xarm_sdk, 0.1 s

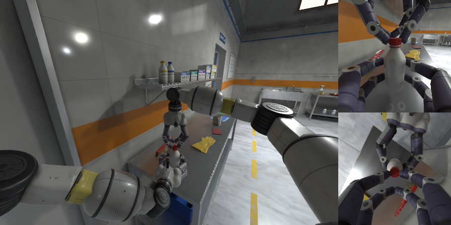R 812 -352 219, 0 -1 -100, 37 93 -1, 25, tips 29 -25 234, 29 26 234, -29 10 228, -29 -10 228. L 777 -336 110, 78 -61 -14, -61 -79 0, 59, tips 29 42 233, 29 -43 234, -29 -42 234, -29 43 234. Camera 156 -36 675, 88 -37 -31, -39 -92 0
right.set_servo_cartesian([811.8, -352.2, 218.6, -179.6, -0.1, 158.2])
right.set_gripper_position(107)
right.move_thumb(28.9, -24.8, 233.9)
right.move_index(29.5, 26.3, 234.2)
right.move_middle(-29.5, 9.5, 228.4)
right.move_ring(-29.5, -9.7, 228.5)
left.set_servo_cartesian([776.7, -336.0, 109.9, -179.3, -81.7, -38.6])
left.set_gripper_position(251)
left.move_thumb(29.3, 41.9, 233.4)
left.move_index(29.5, -43.2, 233.7)
left.move_middle(-29.5, -42.4, 233.8)
left.move_ring(-29.5, 43.0, 233.7)

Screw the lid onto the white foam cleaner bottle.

right.set_servo_cartesian([805.8, -361.3, 217.7, -180.1, 0.1, 138.1])
right.set_gripper_position(45)
right.move_thumb(29.1, 4.9, 221.0)
right.move_index(28.5, -16.6, 214.2)
right.move_middle(-29.5, -15.1, 215.5)
right.move_ring(-29.5, 15.0, 215.6)
left.set_servo_cartesian([776.5, -336.5, 111.7, -178.8, -81.8, -39.0])
left.set_gripper_position(189)
left.move_thumb(29.5, 27.0, 229.4)
left.move_index(29.5, -19.8, 227.5)
left.move_middle(-29.5, -19.7, 227.5)
left.move_ring(-29.5, 19.1, 227.5)
